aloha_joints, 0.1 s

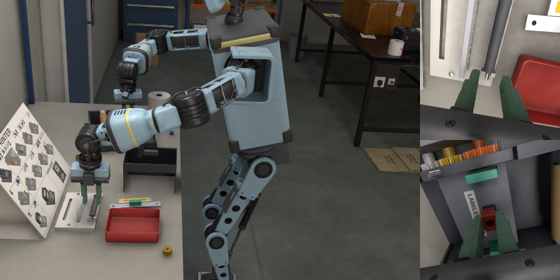R joints 93 23 -94 97 79 -83 -27, 448 -70 97, 0 0 -100, 98 20 0, 17. L joints 103 60 -111 65 99 -70 -87, 507 540 87, 0 0 -100, -100 0 0, 29. Torso joints 489. Base. Camera 284 1873 959, -9 -89 -44, -100 6 7
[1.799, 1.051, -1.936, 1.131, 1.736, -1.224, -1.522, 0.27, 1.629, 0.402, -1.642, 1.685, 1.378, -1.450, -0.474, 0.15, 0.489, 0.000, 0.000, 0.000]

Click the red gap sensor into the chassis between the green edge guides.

[1.761, 1.031, -1.935, 1.151, 1.724, -1.184, -1.478, 0.36, 1.620, 0.400, -1.647, 1.681, 1.369, -1.443, -0.475, 0.00, 0.489, 0.000, 0.000, 0.000]
